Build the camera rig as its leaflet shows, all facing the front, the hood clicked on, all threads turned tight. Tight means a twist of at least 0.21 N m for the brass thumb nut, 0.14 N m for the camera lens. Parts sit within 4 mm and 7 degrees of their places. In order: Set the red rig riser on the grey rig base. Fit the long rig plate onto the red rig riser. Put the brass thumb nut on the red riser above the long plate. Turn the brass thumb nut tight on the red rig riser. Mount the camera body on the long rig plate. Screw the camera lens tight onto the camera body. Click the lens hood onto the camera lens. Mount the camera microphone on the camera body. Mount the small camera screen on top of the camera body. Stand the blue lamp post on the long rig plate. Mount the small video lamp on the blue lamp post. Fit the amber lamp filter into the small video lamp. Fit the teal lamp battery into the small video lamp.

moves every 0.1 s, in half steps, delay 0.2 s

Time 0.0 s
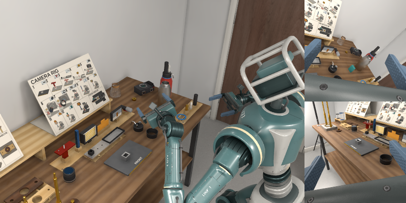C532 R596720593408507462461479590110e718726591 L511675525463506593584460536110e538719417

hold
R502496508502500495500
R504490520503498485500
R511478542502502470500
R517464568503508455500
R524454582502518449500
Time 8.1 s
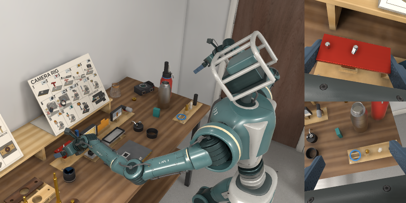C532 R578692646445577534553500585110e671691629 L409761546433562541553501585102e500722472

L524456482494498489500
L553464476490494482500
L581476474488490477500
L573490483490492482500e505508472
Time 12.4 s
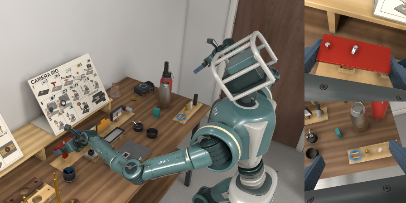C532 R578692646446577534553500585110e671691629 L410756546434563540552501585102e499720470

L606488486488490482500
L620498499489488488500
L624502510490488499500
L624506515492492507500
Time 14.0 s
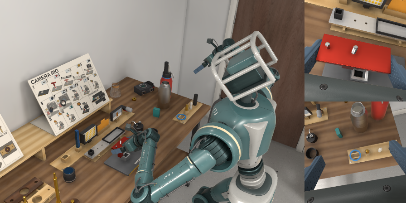C532 R578692646445577534553500585110e671691629 L477752547433562541552500585102e509732450

L514500513
L522502520
L527504524497502499500
L522506520
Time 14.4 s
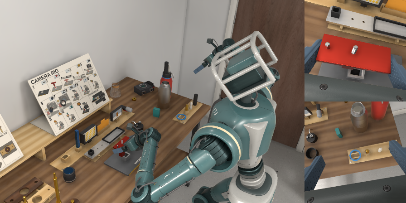C532 R578692646445577534553500585110e671691629 L478753548433562541553500585102e509733451

L513506511
L505510504
L501516502
L500522500
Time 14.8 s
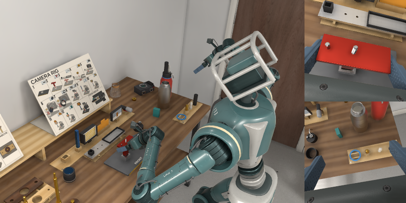C532 R578692646445577534553500585110e671691629 L483754552434563541553501585102e510735456

L502526499
L499528498
L500522500
L500516500
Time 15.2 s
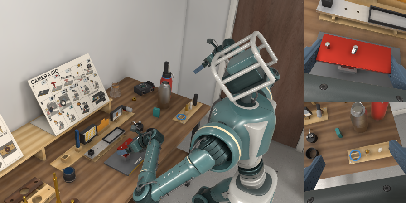C532 R578692646445577534553500585110e671691629 L483759552434563541553501585102e511736455

L500508500
L500506500
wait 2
L500508500499500498510
hold
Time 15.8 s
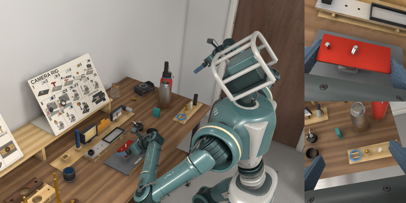C532 R578692646445577534553500585110e671691629 L483761552434563541553501585102e512737455

L500504500500500500500
hold
L502496499
L505492497
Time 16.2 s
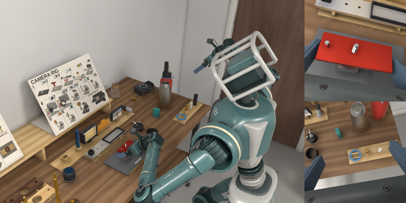C532 R578692646445577534553500585110e671691629 L483762552434563541553500585110e512737455

L515482490
L527470483501500502500
L531458481506506503500
L527446483514516508500
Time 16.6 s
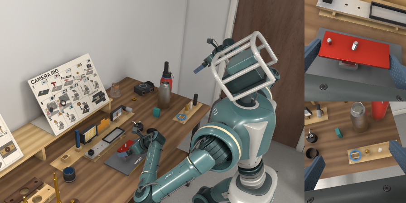C532 R578692646445577534553500585110e671691629 L485760551434563541553500585110e512737454

L519436490522530511500
L510432501528546510500
L505426509525552500500
L504420511518548488500
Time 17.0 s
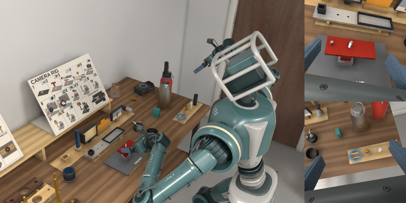C532 R578692646445577534553500585110e671691629 L490747548439553559567494574110e511733444

L503412510505532477500
L502408504490510469500
L505408497475488470500
L508412493467470481500
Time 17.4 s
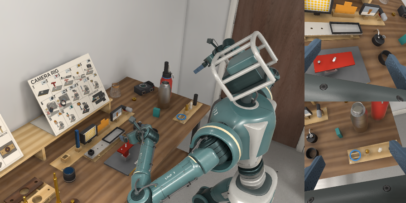C532 R578692646445577534553500585110e671691629 L491729549464552578583480552110e506716432

L506420490466460500500
L500434488474454519500
L499452489483458527500
L499470494493470524500
